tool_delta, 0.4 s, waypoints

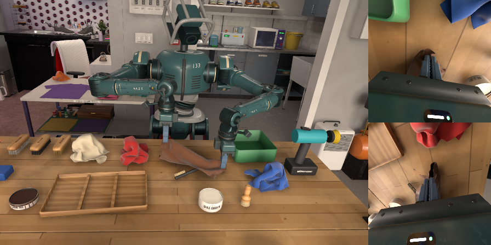R -47 491 883, -1 100 -8, -2 8 100, 2. L 187 571 840, 0 100 1, 3 1 -100, 3. Base. Camera 604, 2 43 90, 100 -6 0

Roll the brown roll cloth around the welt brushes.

R507503517498500500498 L500500500500500500497 B500500500
